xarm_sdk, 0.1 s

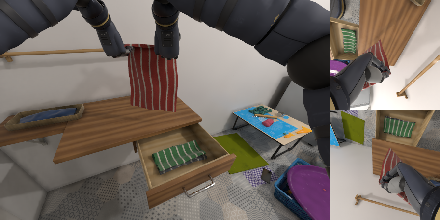R 640 -33 1165, 98 -12 -17, -17 2 -98, 0, tips 14 40 124, 21 49 125, 4 49 126, -13 48 122, -28 49 109. L 685 172 1164, 96 -21 -18, 17 -4 98, 0, tips 14 -42 124, 22 -49 125, 3 -46 125, -12 -47 121, -28 -49 110. Base. Head 0 33. Camera 140 1 1219, 84 0 -54, 0 -100 0
right.set_servo_cartesian([640.2, -32.7, 1165.3, -99.9, 0.0, -97.2])
right.set_gripper_position(0)
right.move_thumb(13.6, 40.4, 124.4)
right.move_index(21.4, 48.9, 125.2)
right.move_middle(4.4, 48.8, 126.3)
right.move_ring(-12.6, 47.7, 122.1)
right.move_little(-28.0, 49.3, 109.5)
left.set_servo_cartesian([684.9, 172.1, 1164.5, 100.3, -0.2, 77.7])
left.set_gripper_position(0)
left.move_thumb(13.9, -42.2, 124.1)
left.move_index(21.5, -49.1, 125.3)
left.move_middle(2.6, -46.4, 125.3)
left.move_ring(-12.4, -47.1, 121.1)
left.move_little(-27.7, -49.0, 109.6)
base.move(0.0, 0.0, 0.0)
head.move(0.1, 33.0)

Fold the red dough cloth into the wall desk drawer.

right.set_servo_cartesian([640.1, -33.5, 1165.3, -99.9, 0.0, -97.2])
right.move_thumb(20.1, 75.8, 105.4)
right.move_index(18.9, 29.3, 115.4)
right.move_middle(4.9, 37.4, 120.0)
right.move_ring(-12.5, 48.0, 121.8)
right.move_little(-27.8, 49.7, 109.4)
left.set_servo_cartesian([684.9, 171.9, 1164.6, 100.2, -0.2, 77.7])
left.move_thumb(19.6, -76.3, 105.2)
left.move_index(18.5, -28.7, 114.9)
left.move_middle(5.5, -37.4, 119.3)
left.move_ring(-12.4, -47.6, 121.1)
left.move_little(-27.7, -48.9, 109.6)
